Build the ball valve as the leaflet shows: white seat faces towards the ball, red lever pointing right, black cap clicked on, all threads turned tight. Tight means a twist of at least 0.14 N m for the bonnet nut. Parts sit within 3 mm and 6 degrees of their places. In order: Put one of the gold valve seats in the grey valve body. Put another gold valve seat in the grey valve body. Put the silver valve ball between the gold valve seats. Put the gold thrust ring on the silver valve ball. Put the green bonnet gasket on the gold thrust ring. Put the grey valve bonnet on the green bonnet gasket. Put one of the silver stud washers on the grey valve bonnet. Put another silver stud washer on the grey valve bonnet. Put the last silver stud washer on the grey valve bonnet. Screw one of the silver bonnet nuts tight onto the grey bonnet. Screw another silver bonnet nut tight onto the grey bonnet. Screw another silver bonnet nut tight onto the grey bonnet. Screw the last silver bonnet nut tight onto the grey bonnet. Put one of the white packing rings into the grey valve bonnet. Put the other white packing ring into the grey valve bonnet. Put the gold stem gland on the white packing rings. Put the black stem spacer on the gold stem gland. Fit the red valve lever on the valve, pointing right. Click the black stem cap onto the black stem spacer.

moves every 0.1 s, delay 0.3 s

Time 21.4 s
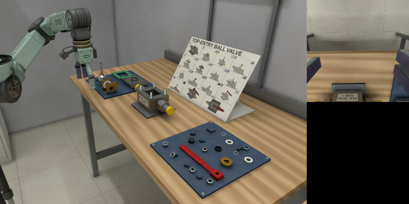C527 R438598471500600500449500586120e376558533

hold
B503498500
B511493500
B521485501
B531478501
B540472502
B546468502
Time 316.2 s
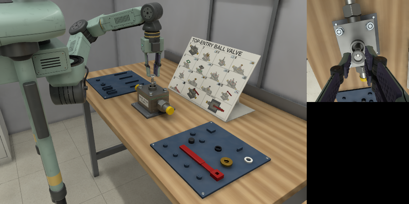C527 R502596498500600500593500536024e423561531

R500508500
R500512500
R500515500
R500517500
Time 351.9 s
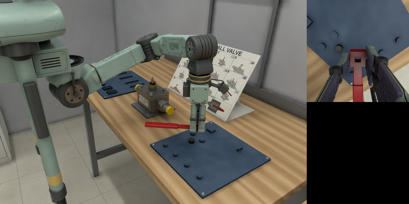C527 R537608416503600499492500400027e498567497

R478486551500463502500
R479486551500463502500
R479486551500463501500
R479487550500463501500
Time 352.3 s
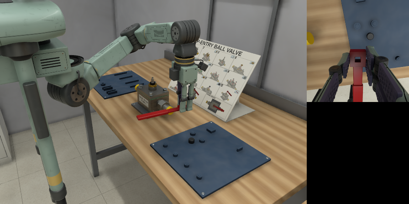C527 R528602438502600500545499411027e480561513

R479488550500463501500e448494517
R479488551500463501500
R478489551499462501500
R479490550499462501500
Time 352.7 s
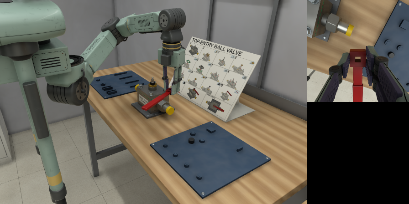C527 R518596460501600501586500449027e458556524

R479493549500461500500
R480497546500461500500e456496499
R486503533500469500500
R492508520500479501500
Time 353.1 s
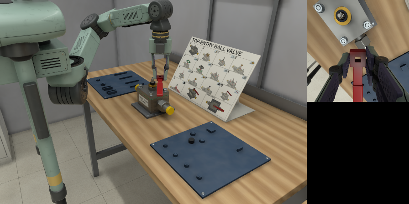C527 R509591482500600500600500504027e435554528

R497510509500489501500
R499509502
R500506500500500499500
hold
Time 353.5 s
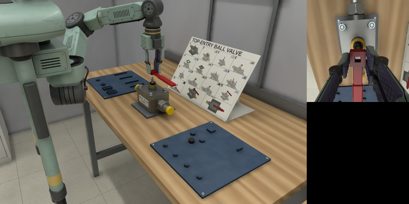C527 R502593497500600500587500549027e420552527

hold
R500499500499500500500
R500500500
R501502500500500500500
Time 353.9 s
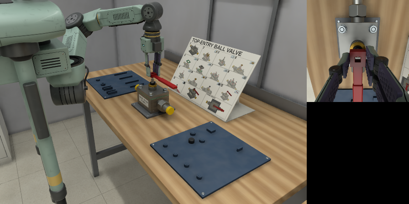C527 R502595498500600501586500552027e419553527

R501503499502500500500
R500504499
R500505500500500500500
R500505501
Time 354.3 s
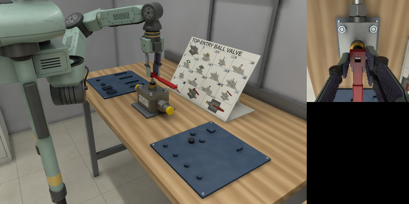C527 R502596498500600500586500552027e419553527

R500504500
hold
hold
hold
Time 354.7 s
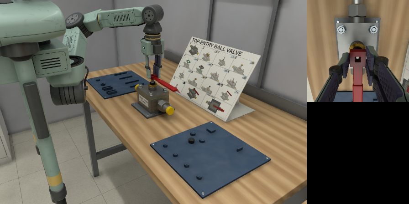C527 R502598498499600502586500552027e420553528

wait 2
R500500500
R500502500
R500504500
R500504500
R500504500
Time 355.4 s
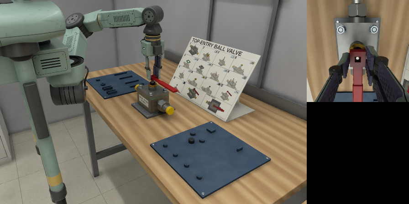C527 R502599498499600502586500552027e419553528

R500504500
R500504500
R500504500
R500503500
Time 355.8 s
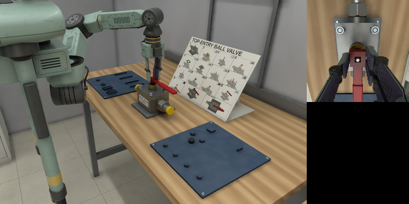C527 R502601498499600502586500552027e419554528

hold
hold
R500500500500500500510
R500500500500500500508
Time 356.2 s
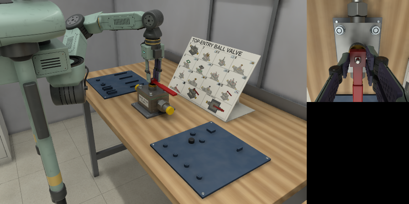C527 R502602498499600502586500552027e419555528

hold
hold
hold
hold
R500492500
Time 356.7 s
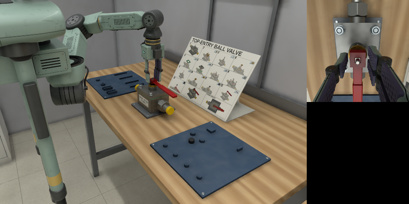C527 R502602498499600502586500552036e419555528

R500484498
R503482492500502500500
R508484484500504500500e515493498
R516488470500507500500
R522492456500510500491
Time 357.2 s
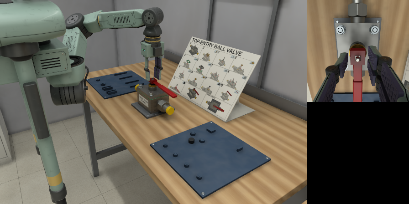C527 R502599497499600502586500552036e419553528

R525496449500511500500e552498495
R527499444499511500500e559505495
R528502445499511500500e555499488
R528504444499512499500e554497482
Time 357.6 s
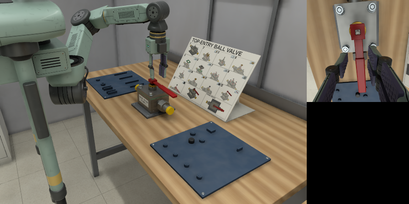C527 R508593485499600502590500543035e430548525

R528506444499512499500e559509481
R528509445499511499500e558511477
R527515447499511500500e551507473
R525521449499510500500e545505471
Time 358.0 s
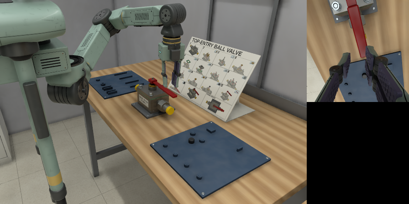C527 R520594461499600501596500526027e456548520

R521533458499509499500e536512478
R516543470499507499500e528518486
R509547482499505499500
R505545492
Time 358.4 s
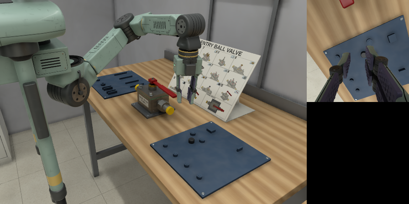C527 R532600437499600501599501510027e479552508

R502536498
R500527500
R500514501
R500504501500501500500
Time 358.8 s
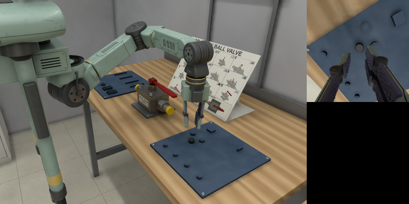C527 R537619428500600500600500503027e489559504

hold
R500500500
R500501500500499500500
R501505500500497500500
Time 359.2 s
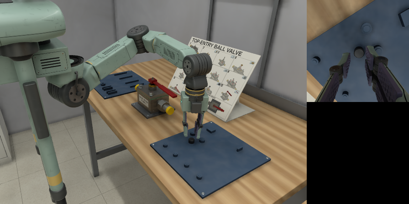C527 R537626428500600500600500502027e490562505

R502509500500495500500
R501511500500496500500
R500511500
R500509500
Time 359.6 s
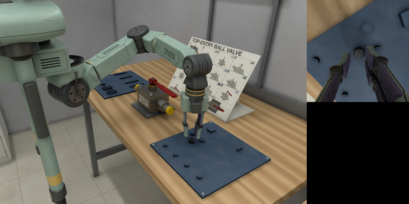C527 R537627428500600500600500504027e490562505

R500507500
hold
hold
R500500500500500500473
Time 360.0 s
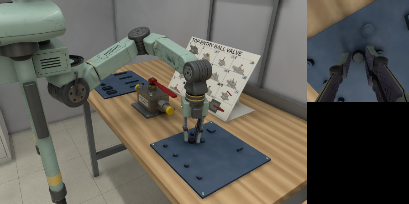C527 R537632428500600500600500507027e490564505

hold
hold
hold
hold
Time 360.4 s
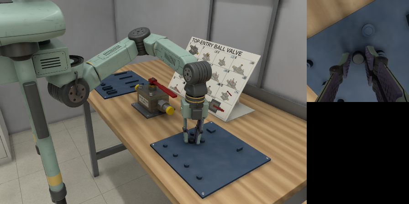C527 R537632428500600500600500507026e490564505

hold
hold
hold
hold
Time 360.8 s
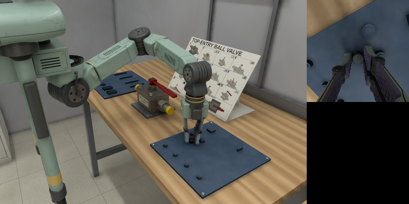C527 R537632428500600500600500507020e491564505

hold
R500486501
R499471502e495490500
R497456505e490485502
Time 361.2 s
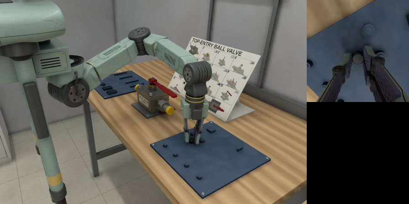C527 R537632428500600500600500507020e491564505

R495449511500500500500e485480504
R489448521e477480511
R484451532e469483518
R479462542e463491524
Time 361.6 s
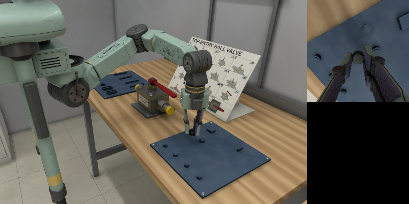C527 R537621429500600500600500508020e488560505

R476472549e458497528
R474479552e456503528
R473482553e455506526
R472484555e454509524
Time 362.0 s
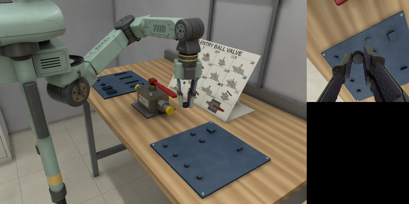C527 R530600442501600500600499508020e475553513

R472486556e453511522
R473489556
R472492556e448502511
R474498550e451501507
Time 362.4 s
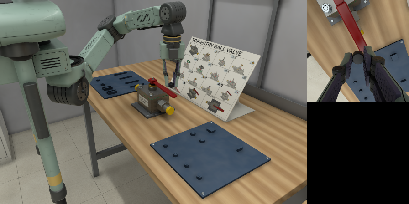C527 R518591465501600500600499507020e454556525

R478503543e457502504
R486511530e467499500
R492516517e479501500
R497515507
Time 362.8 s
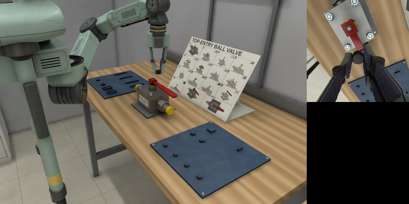C527 R506588488500600500600500507020e433559530

R499513503
R500507500
hold
hold
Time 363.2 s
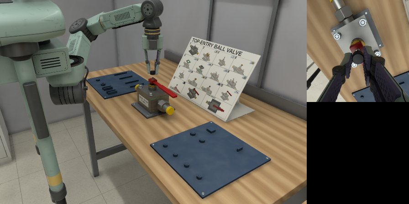C527 R502593497500600500600500507020e423560531

hold
R500502500
R500504500
R500505500
R500505500
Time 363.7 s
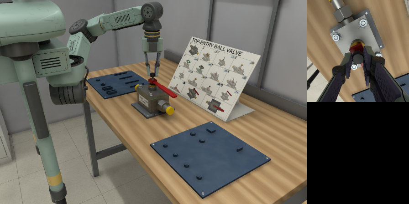C527 R502595497500600500600500507020e423561531

R500505500
R500505500
hold
R500501500
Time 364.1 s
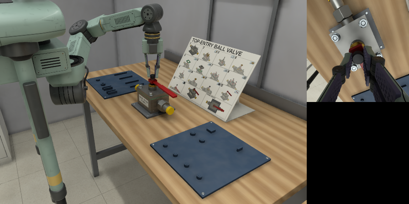C527 R502597497500600500600500507020e422561531

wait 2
R500503500
R500505500
R500507500
R500509500
R500511500
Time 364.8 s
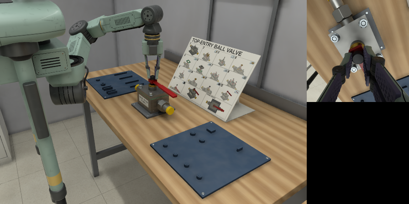C527 R502598497500600500600500507020e422562532

R500512500
hold
hold
R501508500
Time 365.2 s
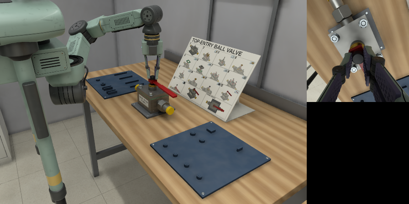C527 R502598497501600500600499508020e422562532

R501505500
R500502500
R500499500
hold
hold
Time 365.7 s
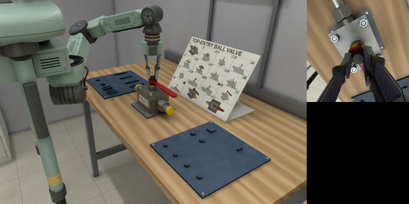C527 R502598497500600500600500508020e422562532

R500498500500500500510
hold
hold
hold
hold
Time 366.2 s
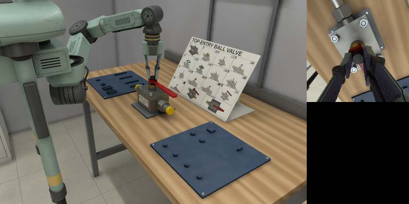C527 R502598497500600500600500507022e422562531

hold
R500490500
R498480499500500500540
R490474496500500500540
R480473492500500500540
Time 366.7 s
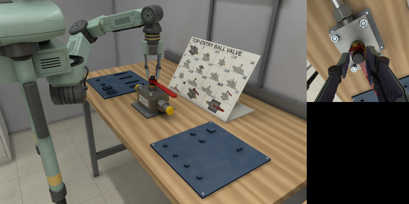C527 R502598497500600500600500507030e422561531

R465476486500500500540e477494495
R452480480500500500540e467498494
R447487478500500500540e462502493
R449494478500500501540e462503492
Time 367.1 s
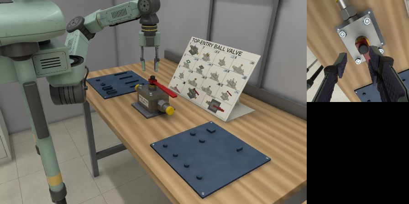C527 R498588496500600500600500507043e420557529

R462502484499500501540e467500490
R476508490499500501540e470496488
R488511495499500501533e482498492
R495510498
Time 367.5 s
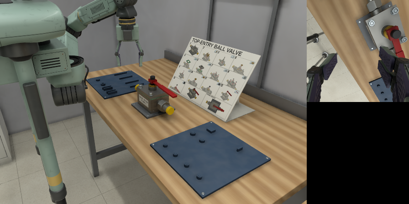C527 R477581486501600501600499507078e404557526

R499506500
R500502500
hold
hold
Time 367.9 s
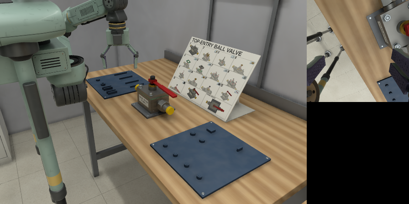C527 R470585483501600500600499507113e395557523

hold
hold
hold
hold
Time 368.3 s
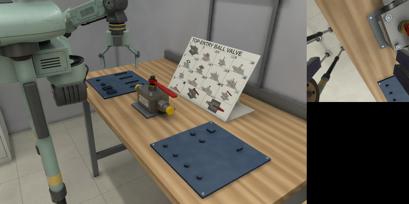C527 R470585483500600500600500507120e395557523

hold
hold
hold
hold
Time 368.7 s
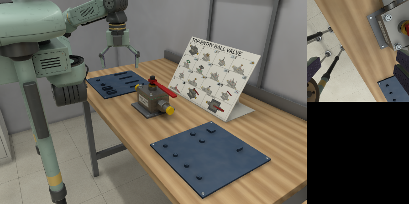C527 R470585483500600500600500507120e395557523

done
